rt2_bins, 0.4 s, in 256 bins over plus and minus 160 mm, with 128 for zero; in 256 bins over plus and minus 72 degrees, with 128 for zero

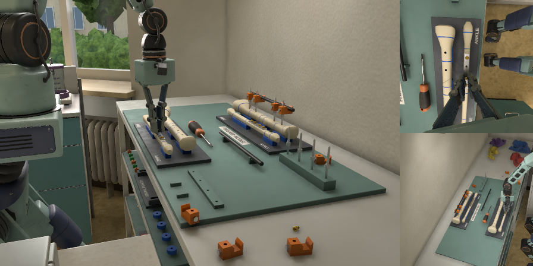R 347 121 79, 0 0 -100, -96 -27 0, 8. Base. Camera 130 -842 357, 32 90 -29, 94 -34 0

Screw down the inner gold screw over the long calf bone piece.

0 128 128 127 128 128 41 213 128 128 128
